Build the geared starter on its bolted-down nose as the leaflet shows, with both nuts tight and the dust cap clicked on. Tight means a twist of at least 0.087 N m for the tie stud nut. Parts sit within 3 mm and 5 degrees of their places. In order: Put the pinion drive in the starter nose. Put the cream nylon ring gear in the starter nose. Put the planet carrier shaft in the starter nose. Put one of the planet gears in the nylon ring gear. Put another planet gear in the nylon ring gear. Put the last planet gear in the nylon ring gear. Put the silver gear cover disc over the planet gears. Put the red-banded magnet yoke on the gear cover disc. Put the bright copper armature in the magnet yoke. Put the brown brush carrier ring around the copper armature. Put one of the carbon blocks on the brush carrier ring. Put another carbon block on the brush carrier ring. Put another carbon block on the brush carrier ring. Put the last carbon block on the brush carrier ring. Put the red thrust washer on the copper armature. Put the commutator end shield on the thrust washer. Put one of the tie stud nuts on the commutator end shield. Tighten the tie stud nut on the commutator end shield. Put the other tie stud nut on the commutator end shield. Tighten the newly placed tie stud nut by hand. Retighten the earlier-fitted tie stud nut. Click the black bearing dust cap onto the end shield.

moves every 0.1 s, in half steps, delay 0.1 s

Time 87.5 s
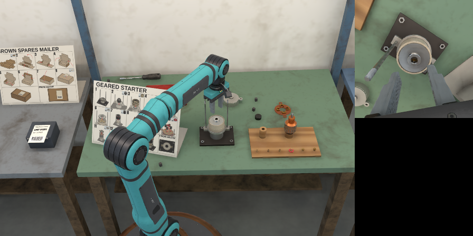C543 R521802585500600500427500432040

R497378497
R498396496
R500422497
R500454497
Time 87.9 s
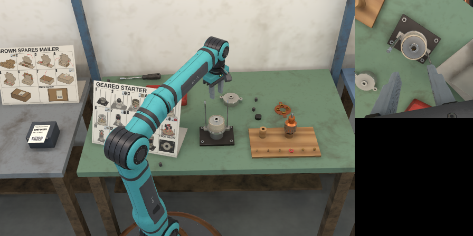C543 R521782585500600500427500432040

hold
hold
hold
hold
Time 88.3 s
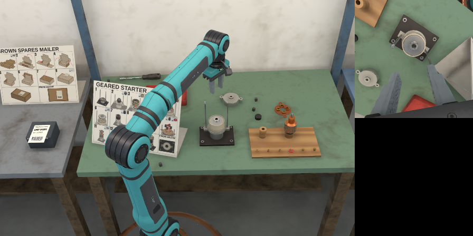C543 R521776585500600500427500432040

B501502500
B508510500
R497496497 B518521500
B525531500
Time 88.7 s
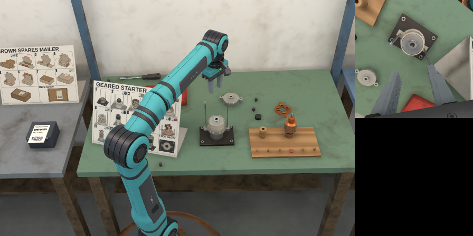C543 R518776586499600500427500432040

B527533501
B522527501
B512514500
hold
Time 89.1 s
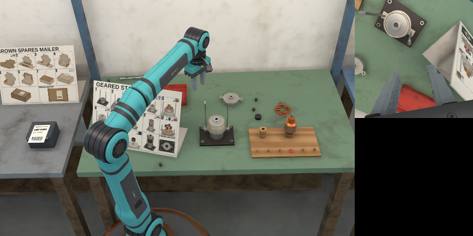C543 R502776592500600500427500431040

hold
hold
hold
hold
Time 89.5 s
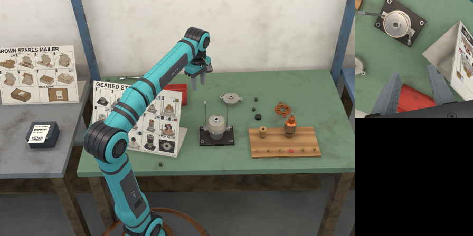C543 R503776592500600500427500431040

hold
R478484509500500500540
R455474524500500500540
R421474543500500500540
R397482557500500500532
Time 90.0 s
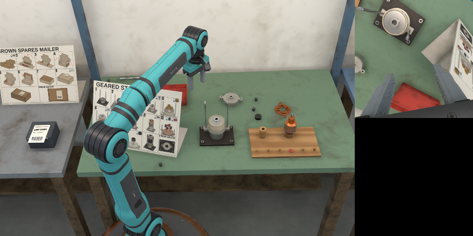C543 R500775594500600500427500431067

R380494566
R375502569
R373510570
R372514572
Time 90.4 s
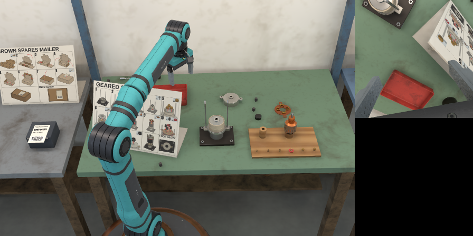C543 R482773604500600499427500432099

R372518572
R373522570
R373528570
R375532569
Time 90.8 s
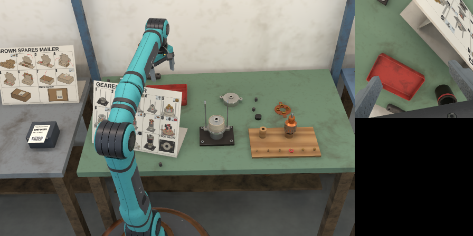C543 R459777618501600499427500432099

R375534569
R376538570
R378544569
R379550567
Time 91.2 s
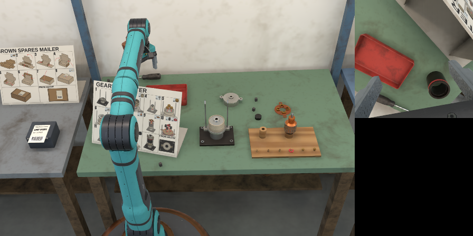C543 R441782628501600499427500432099

R382556564
R384562564
R390572561
R396582558
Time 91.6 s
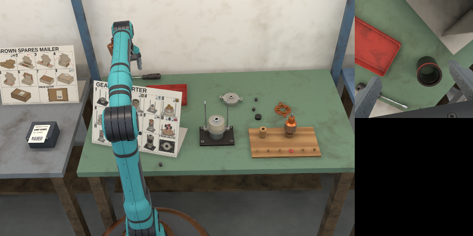C543 R422791640501600499427500431099

R408596551
R425606542
R449602528
R472586515
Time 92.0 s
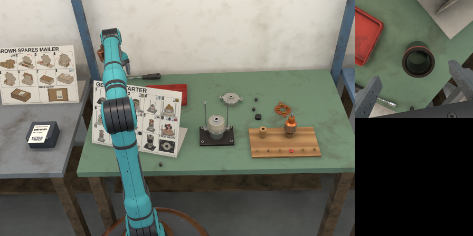C543 R406806649501600499427500431099

R487554505
R496526499
hold
hold
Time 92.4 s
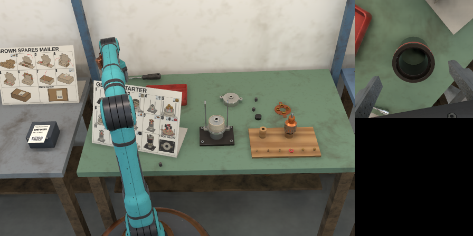C543 R402817651500600499427500432099

R500498500
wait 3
R501498499
hold
hold
R499490501
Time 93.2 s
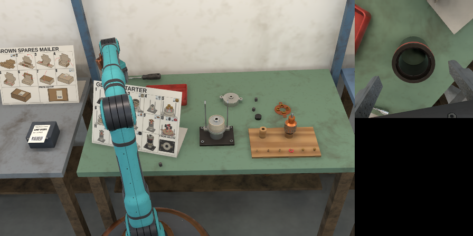C543 R402818651500600500427500432099

R499488504
R499508504
R499536501
R499568499
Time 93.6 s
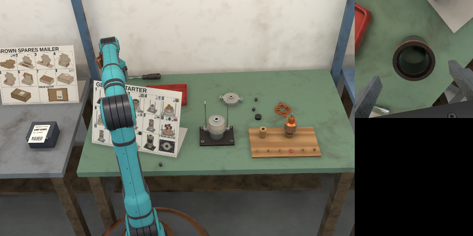C543 R402818652500600500427500432099

R500584497
R500582497
R501566499
R500540497
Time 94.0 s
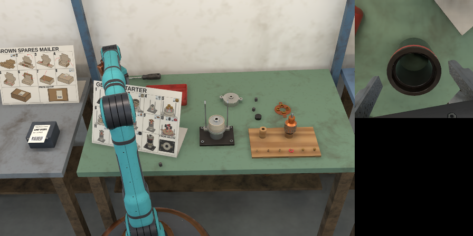C543 R402831652500600500427500432099

R500518497
hold
hold
hold
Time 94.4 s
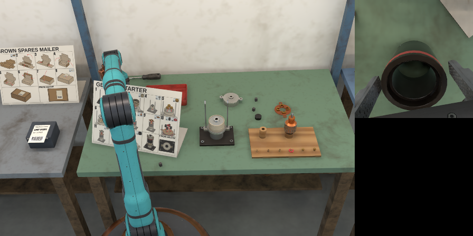C543 R402835652500600500427500432099

R501496499501500499460
R501496499501500499460
R500498497500500500460
R499498499500500500460
R499498499500500500490
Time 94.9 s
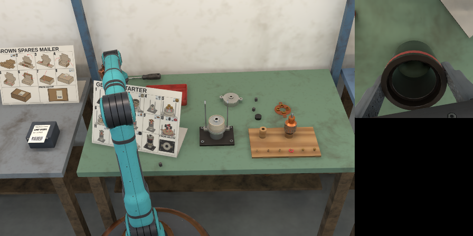C543 R402835652500600500427500431080

R499498499500500500490
R500498497500500500490
hold
R500480497
R500450497
R507412496
R519378488
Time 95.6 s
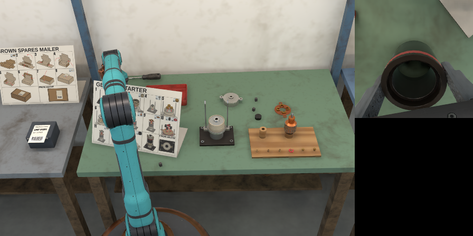C543 R402832652500600500427500431080

R538362478
R556364467
R574374457
R588388451
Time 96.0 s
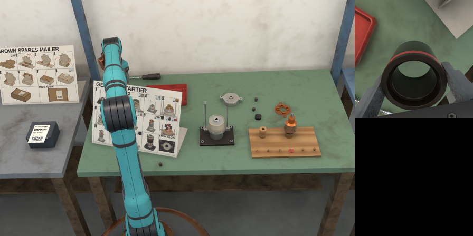C543 R407813649500600500427500431080

R595396446
R600404443
R604408439
R608414437
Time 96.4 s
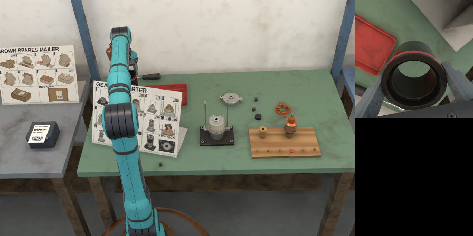C543 R422797641500600500427500431080

R611418437
R613422436
R614426434
R615430433
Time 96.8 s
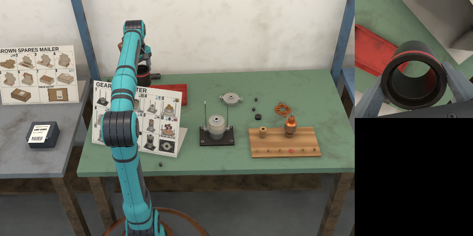C543 R442783630500600500427500431080

R617434431
R618438433
R620440431
R621444430
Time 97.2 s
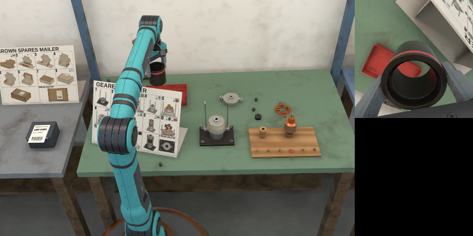C543 R459774620500600500427500431080

R621450430
R622454428
R624458427
R624462427
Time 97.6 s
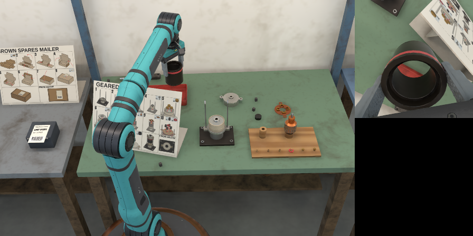C543 R479767609500600500427500431080

R627470427
R627478427
R627494427
R624512427
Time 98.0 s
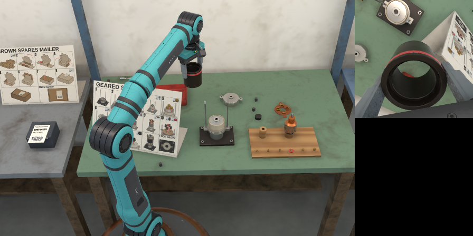C543 R500762598500600500427500431080

R607540436
R583568449
R553596467
R526618481
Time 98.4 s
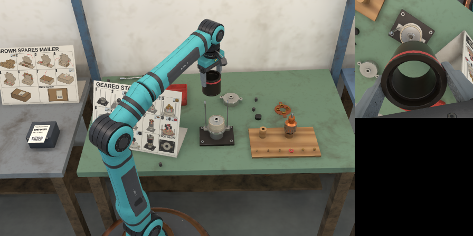C543 R518768588500600500427500431080

R510630490
R503634494
R498624496
R498602496
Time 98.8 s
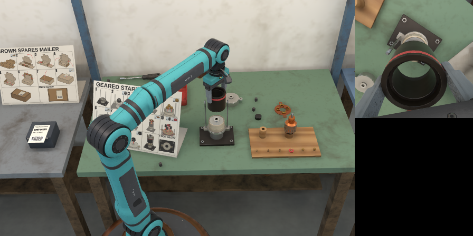C543 R521790586500600500427500432080

R498570496
R498536496
hold
R499498499
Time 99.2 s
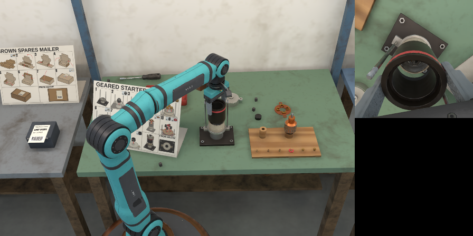C543 R522805585500600500427500432080

hold
hold
R499494499
R499498499
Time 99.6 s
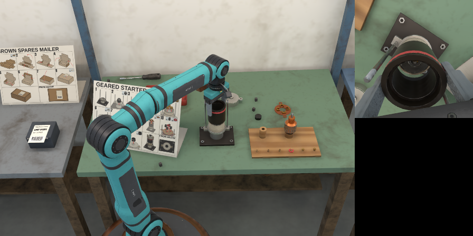C543 R522805586500600500427500431080

R499502499
R500504497
R498506496
R498506496
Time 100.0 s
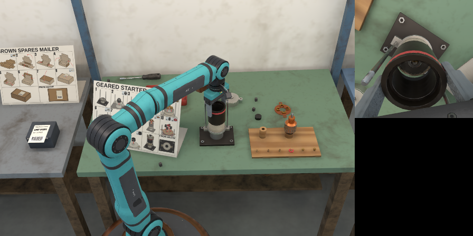C543 R522807586500600500427500431080

R497506497
R499504499
R499500499
hold
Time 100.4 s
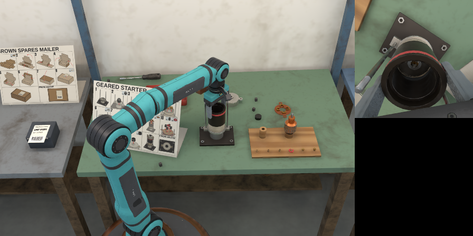C543 R521809586500600500427500431080

hold
R500500497501500501512
hold
hold
hold
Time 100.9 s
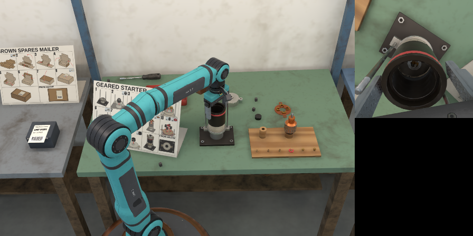C543 R522809586500600500427500432092

hold
R497498497
R497484497
R497456497
R500428497
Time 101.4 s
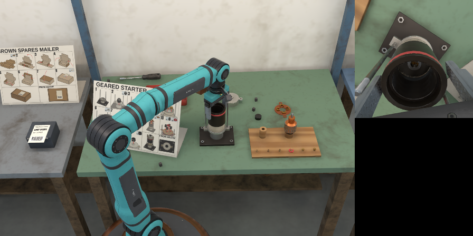C543 R521808586500600500427500431092

R506416497
R525418496
R561432494
R596448491
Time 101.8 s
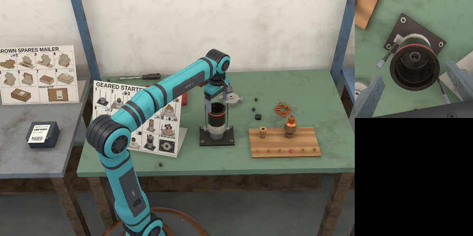C543 R522797585500600501427500431092

R621464488
R634476486499500499500
R640484486
R640490486
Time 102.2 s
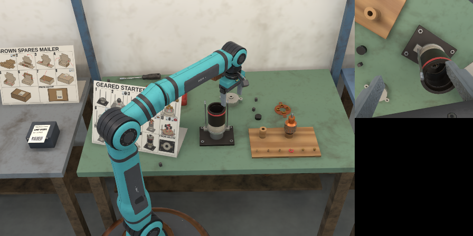C543 R540790584499600501427500431092

R641496487
R641500487
R642504486
R641510485
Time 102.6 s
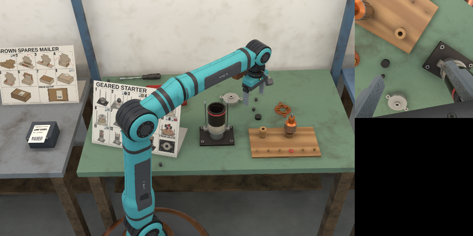C543 R567789582499600500427500431092

R640514486
R637522486
R633530488
R613538488
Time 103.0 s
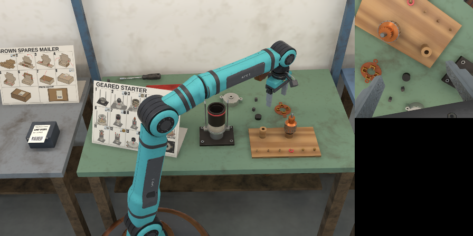C543 R587792581499600500427500431092

R579544492
R545540493
R518526495
hold
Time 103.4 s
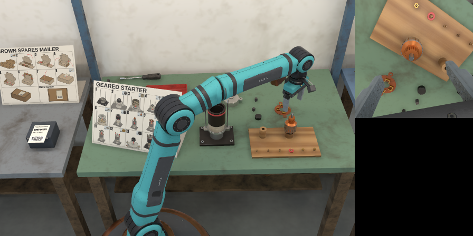C543 R603799580499600500427500431092

hold
R500498497
hold
hold
hold
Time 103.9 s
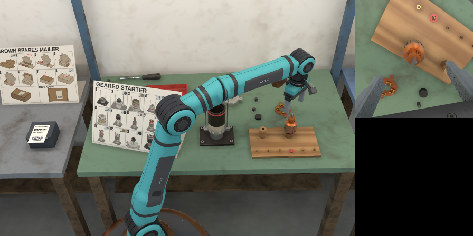C543 R604800579500600500427500431092

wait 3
R497522497500500500460
R498548496500500500460
R498578496500500500465
R500592497
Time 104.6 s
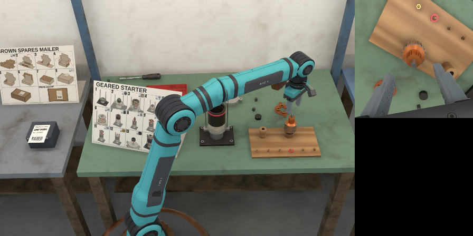C543 R604805579500600500427500431052

R497586497
R497570497
R497542497
hold
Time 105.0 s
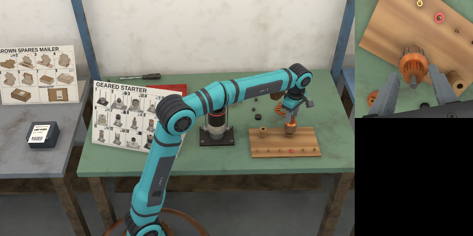C543 R603819579500600500427500431044

hold
hold
hold
R500498497501500499460
R500498497501500499460
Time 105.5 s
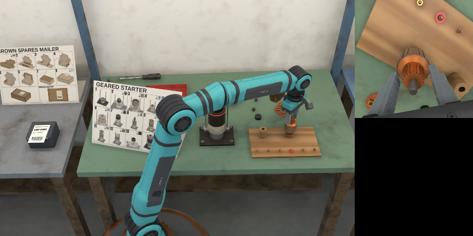C543 R603821579500600500427500431044

R500496497500500500460
R499496499500500500490
R499496499500500500490
R499496499500500500490
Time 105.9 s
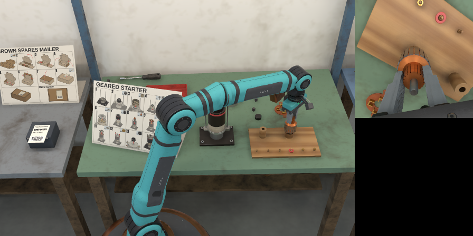C543 R604821579500600500427500431027

R499492499
R499464499
R497430497
R491390497
R481362496
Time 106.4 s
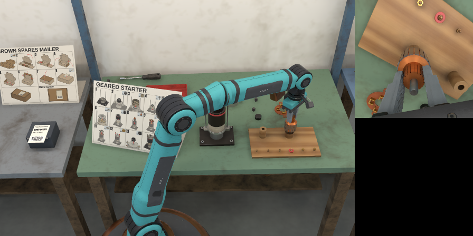C543 R603815579500600500427500431027

R459360500
R435364502
R411376504501500499500
R398386506
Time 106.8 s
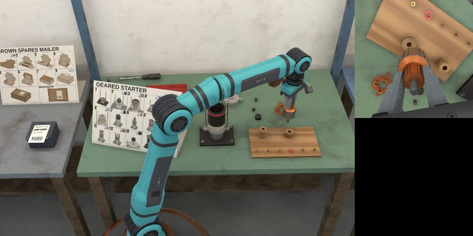C543 R598797580500600500427500431027

R390396506
R383402508
R379408506
R373414507
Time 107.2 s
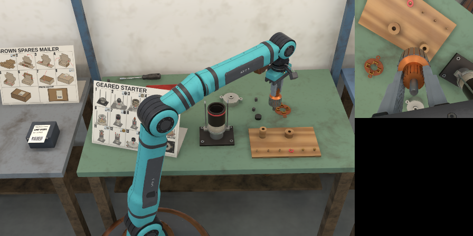C543 R581780581500600500427500431027

R369420505
R367426507
R364434507
R362444507
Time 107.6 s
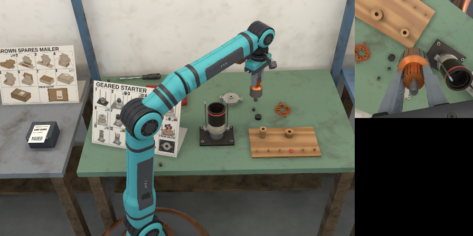C543 R557766583500600500427500431027

R356460507
R356478507
R367512507
R388544505
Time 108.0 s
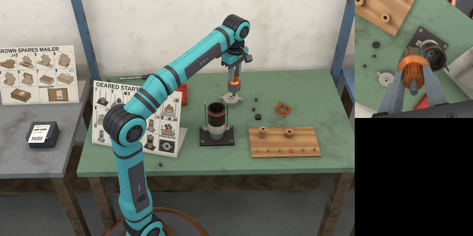C543 R534761585501600500427500431027

R424582502
R456606500
R479606499
R491588497
